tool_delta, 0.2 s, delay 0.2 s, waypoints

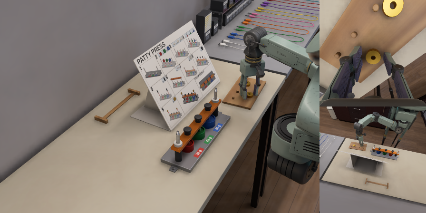R 337 866 1348, 0 100 0, 97 0 24, 43. Base. Camera 1756, -2 56 83, 100 4 0

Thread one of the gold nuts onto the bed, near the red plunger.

R500500500500500500482 B500500500
